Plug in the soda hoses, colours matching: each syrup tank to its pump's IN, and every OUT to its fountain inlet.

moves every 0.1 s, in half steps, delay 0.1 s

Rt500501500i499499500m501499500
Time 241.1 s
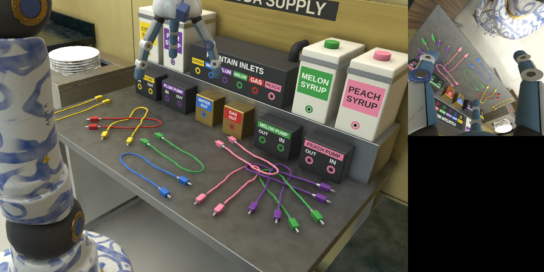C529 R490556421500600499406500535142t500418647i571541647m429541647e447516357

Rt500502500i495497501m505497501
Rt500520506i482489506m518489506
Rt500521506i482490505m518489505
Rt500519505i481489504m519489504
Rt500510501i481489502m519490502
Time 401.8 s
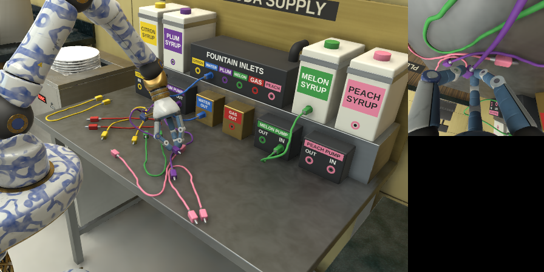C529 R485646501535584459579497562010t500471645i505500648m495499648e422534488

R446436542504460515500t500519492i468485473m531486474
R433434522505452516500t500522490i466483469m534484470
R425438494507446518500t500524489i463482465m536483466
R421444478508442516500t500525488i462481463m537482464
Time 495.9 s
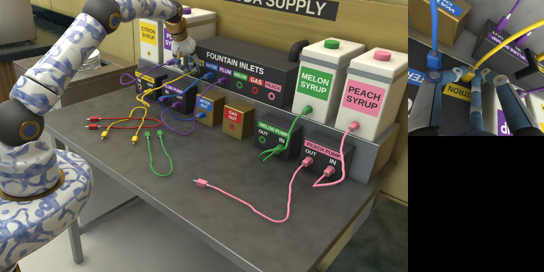C529 R493615586526590534425496566008t500474645i506502647m497502646e437549494

Rt500489500i497500497m500500498
Rt500484499i502503499m495503500
Ri502503500m495503500
R503500500500500500500t500489500i501503500
Rt500501501
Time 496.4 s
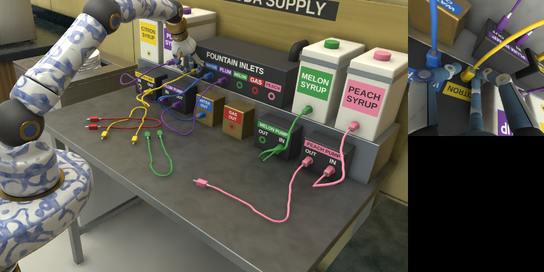C529 R493615587526590535424496565023t500460645i508504646m493504646e437549494

Rt500505501
Rt500507501
Rt500504501
Rt500501501
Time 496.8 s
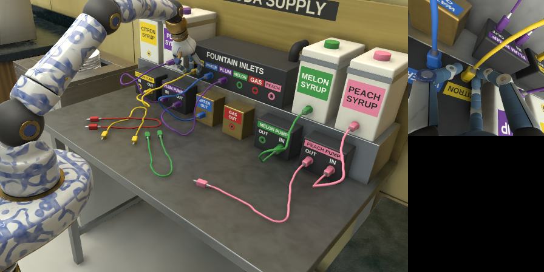C529 R493615587526590535424496565021t500464646i508505646m492505646e437549494

hold
hold
R492482494
R481464488499504502500
R469454474497522510500
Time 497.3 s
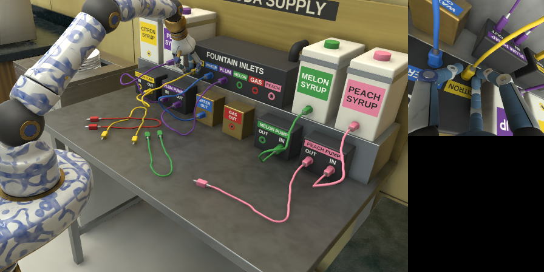C529 R492613586526590535425496566021t500464646i508505646m492505646e436548494

R463458462494542518500
R459468454493556522500
R459480449490564523500
R461492448489570522500
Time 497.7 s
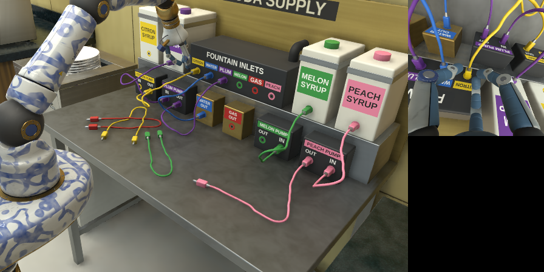C529 R484605577524594523451491586021t500464646i508505646m491505646e431542491

R465500451487572520500
R468506453487574518500
R469508454486574512500
R469510454484574508500
